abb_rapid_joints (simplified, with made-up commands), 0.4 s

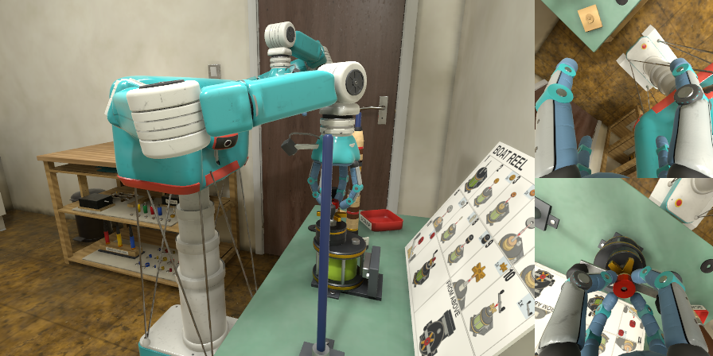R joints 74 60 -56 98 -91 99 159, 488 -273 168, -1 -1 -100, 28 96 -1, 28, tips 0 -20 123, 21 0 124, 0 21 123, -20 0 123. L joints 106 44 -55 123 -61 99 17, 275 84 307, 0 0 -100, 0 -100 0, 126, tips 0 73 123, 73 0 123, 0 -73 123, -73 0 123. Torso joints 364. Base. Camera 560 -841 372, -33 91 -27, 94 33 -2
T_ROB_R: MoveAbsJ [74.1,60.1,-55.7,98.0,-90.6,99.4,158.8], v10, fine, tool0;
T_ROB_R: g_MoveTo 27.6;
T_ROB_R: Set_thumb [0.0,-20.3,123.5];
T_ROB_R: Set_index [21.4,0.0,123.7];
T_ROB_R: Set_middle [0.0,20.7,122.7];
T_ROB_R: Set_ring [-19.7,0.0,122.7];
T_ROB_L: MoveAbsJ [105.6,44.0,-55.3,123.3,-61.2,98.9,17.3], v10, fine, tool0;
T_ROB_L: g_MoveTo 126.1;
T_ROB_L: Set_thumb [0.0,72.7,123.1];
T_ROB_L: Set_index [72.8,0.0,123.1];
T_ROB_L: Set_middle [0.0,-72.8,123.1];
T_ROB_L: Set_ring [-72.8,0.0,123.1];
Set_torso [363.6];
Set_base [0.0,0.0,0.0];

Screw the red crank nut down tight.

T_ROB_R: MoveAbsJ [74.7,60.1,-55.5,97.8,-90.0,99.9,121.5], v20, fine, tool0;
T_ROB_R: g_MoveTo 27.8;
T_ROB_R: Set_thumb [0.0,-19.8,123.4];
T_ROB_R: Set_index [21.3,0.0,123.6];
T_ROB_R: Set_middle [0.0,20.0,122.6];
T_ROB_R: Set_ring [-20.2,0.0,122.7];
